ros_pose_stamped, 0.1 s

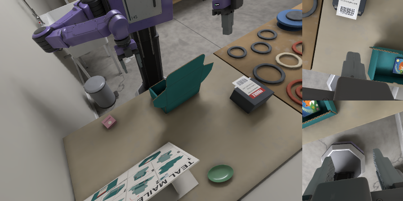R 398 -154 163, 19 2 -98, 11 -99 0, 69. L 513 243 291, 31 10 -95, 29 -96 0, 0. Base. Camera 958 -142 653, -56 3 -83, 28 95 -15
right_pose: {position: {x: 0.3976, y: -0.1537, z: 0.1625}, orientation: {x: -0.994, y: -0.057, z: -0.095, w: 0.005}}
right_gripper: {position: 0.0686}
left_pose: {position: {x: 0.5133, y: 0.2426, z: 0.2909}, orientation: {x: -0.976, y: -0.144, z: -0.162, w: 0.025}}
left_gripper: {position: 0.0000}
base: {forward: 0.0000, left: 0.0000, turn_left: 0.000}

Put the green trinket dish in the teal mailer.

right_pose: {position: {x: 0.3974, y: -0.1533, z: 0.1627}, orientation: {x: -0.994, y: -0.056, z: -0.096, w: 0.005}}
left_pose: {position: {x: 0.5133, y: 0.2432, z: 0.2907}, orientation: {x: -0.976, y: -0.144, z: -0.162, w: 0.026}}
left_gripper: {position: 0.0045}
base: {forward: 0.0138, left: 0.0000, turn_left: -0.010}
